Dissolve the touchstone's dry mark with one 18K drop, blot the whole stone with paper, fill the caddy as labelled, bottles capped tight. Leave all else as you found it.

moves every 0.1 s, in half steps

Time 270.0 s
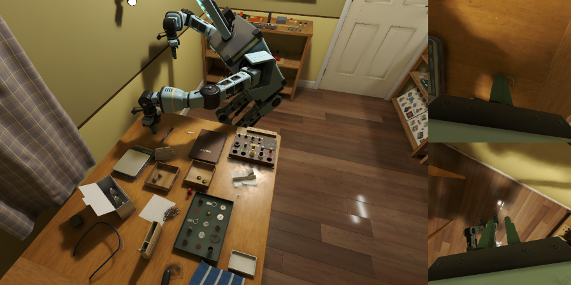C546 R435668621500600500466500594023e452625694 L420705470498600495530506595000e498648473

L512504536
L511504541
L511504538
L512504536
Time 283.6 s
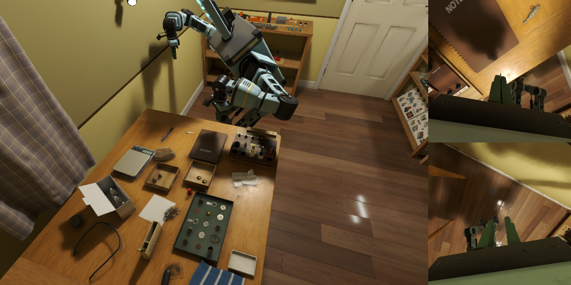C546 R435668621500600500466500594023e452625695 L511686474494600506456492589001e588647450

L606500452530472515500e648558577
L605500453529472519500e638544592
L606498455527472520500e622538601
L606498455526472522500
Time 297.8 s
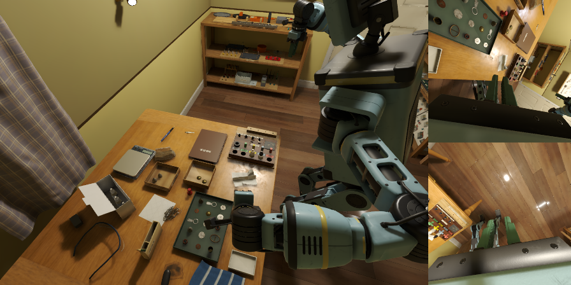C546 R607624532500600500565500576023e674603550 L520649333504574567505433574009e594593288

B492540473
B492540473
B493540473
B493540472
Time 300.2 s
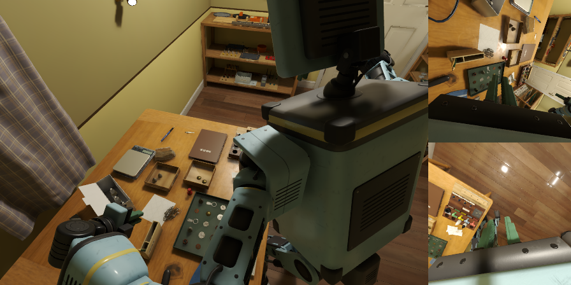C546 R604624473500600501589500545023e672603465 L447649323530574560533433566009e498593254

B499507496
B499504497
hold
hold
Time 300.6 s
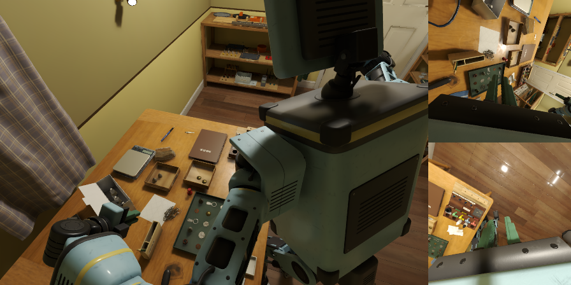C546 R604624472500600500590500544023e672603463 L445649323530574560533433566009e496593253

hold
hold
hold
hold
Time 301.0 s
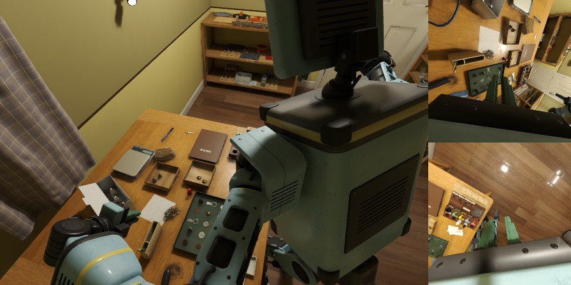C546 R604624472500600500590500544023e672603463 L445649323530574560533433566009e496593253

hold
L499500501499498501514
L488504510493494502500
L471510522485486505500
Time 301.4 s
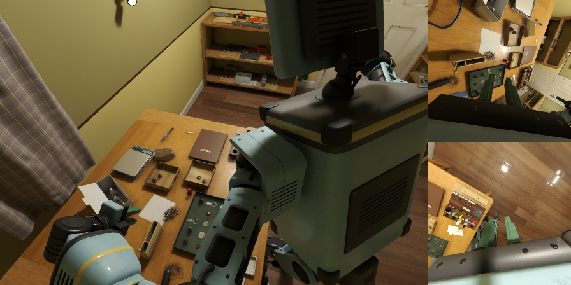C546 R604624472500600501590500544023e672603463 L443650325527577558532436570023e495592254

L447520541472472509500
L427526557459460514500
L417528567452454513500
L413530569448450508500e399464586
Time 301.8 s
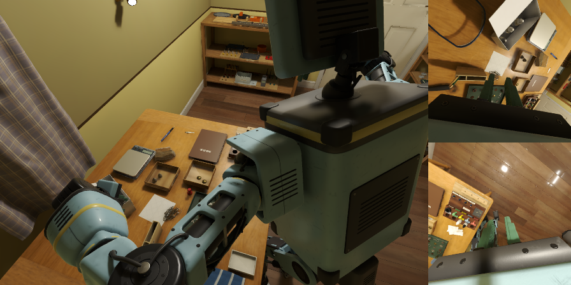C546 R604624472500600501590500544023e672603463 L428656337507593537512463592023e482583263

L414530567448450506500e394496598
L421530563452454504500e398532599
L436534553463464501500e417550587
L452536539476474499500e441556568
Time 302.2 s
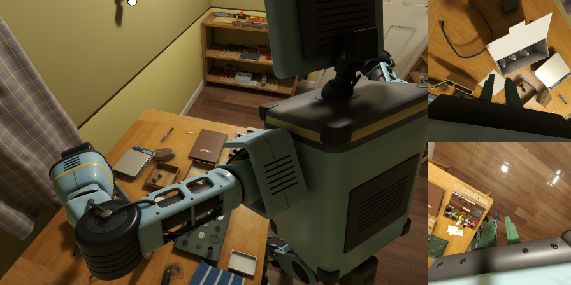C546 R604624472500600501590500544023e672603463 L413663349500600507484493598023e461587283

L468540528486484500500
L478540520493494502500
L481542517497498500500
L481542517497498500500
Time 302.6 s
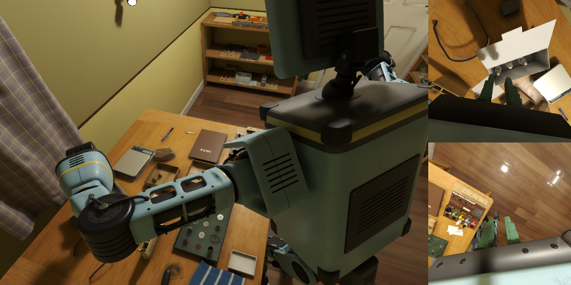C546 R604624472500600501590500544023e672603463 L408672354500600502478498598023e454596292

L482542516497498500500
L483538515497498500500
L489528512
L493518507
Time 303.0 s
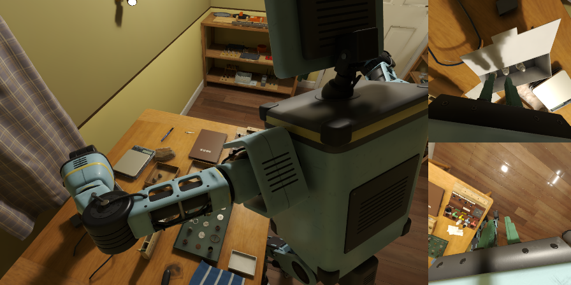C546 R604624472500600500590500544023e672603463 L405679357500600500477500597023e452603297

L497508503
hold
L500500500
L499500499500498500500
hold
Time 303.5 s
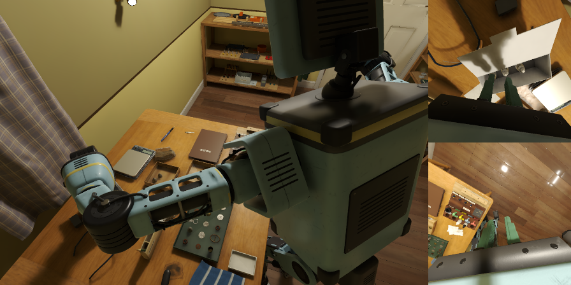C546 R604624472500600500590500544023e672603463 L405680357500600500477500597023e451604298

L500500500
L499500501500498500500
L492500506500486500500
L485502510500472500500
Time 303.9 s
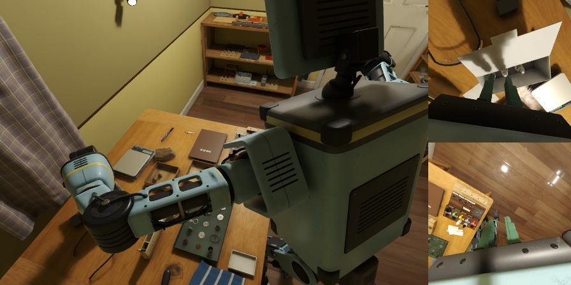C546 R604624472500600500590500544023e672603463 L405680357500600500475500597023e451604299

L483502512500466500500
L483502512500468500500
L489500506500480500500
hold
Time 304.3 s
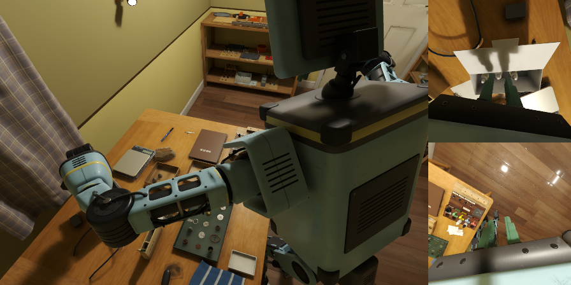C546 R604624472500600500590500544023e672603463 L401680360501600500453500588023e450608302

hold
hold
L506504503
L512510508
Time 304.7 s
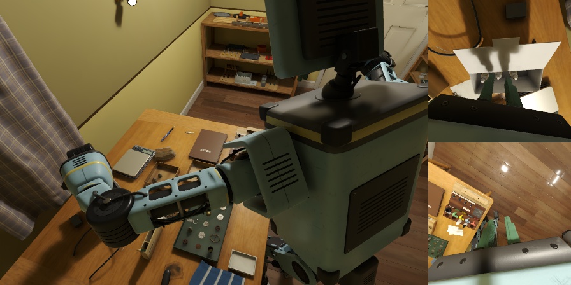C546 R604624472500600500590500544023e672603463 L402680360500600500453500588023e450607302

L516514509
L520520511
L513524507
L506528503
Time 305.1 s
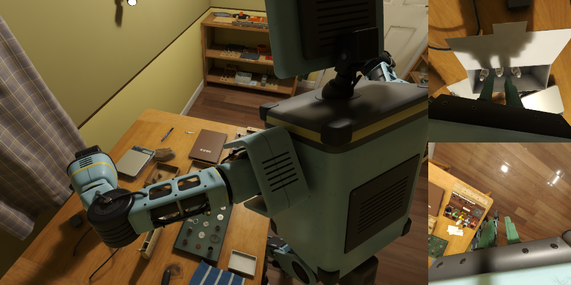C546 R604624472500600500590500544023e672603463 L405685362500600500453500588023e450608302

L500528500
L500528500
L500526500
L500526500
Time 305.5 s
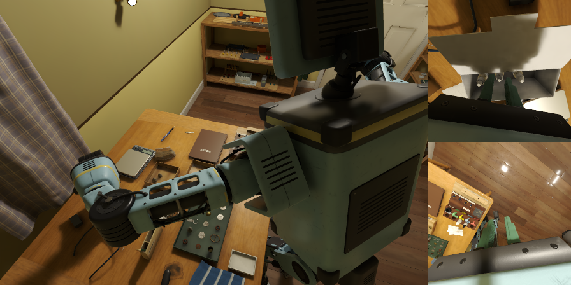C546 R604624472500600500590500544023e672603463 L405691362501600500453500588023e450610303

L500522500
L500516500
hold
hold
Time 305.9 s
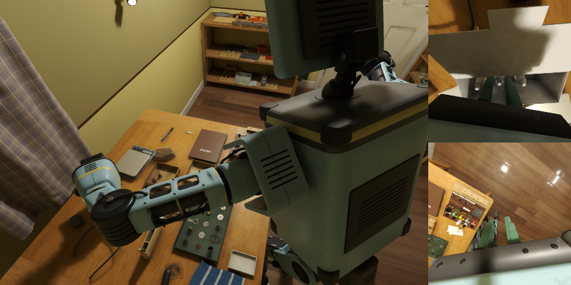C546 R604624472500600500590500544023e672603463 L405694362501600500453500588023e450612304

L500500500
hold
L500500500500500500488
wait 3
L500500500500500500494
hold
hold
L499498501
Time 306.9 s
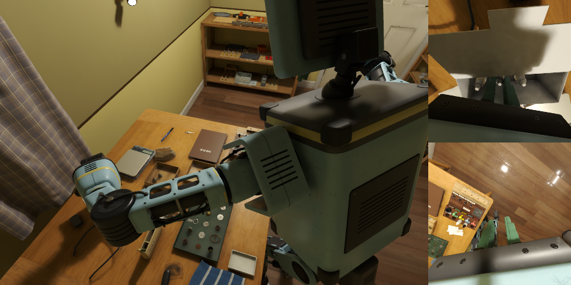C546 R604624472500600500590500544023e672603463 L405694362500600500453500588016e450612304

L499492501
L500478500
L501464499
L503450500
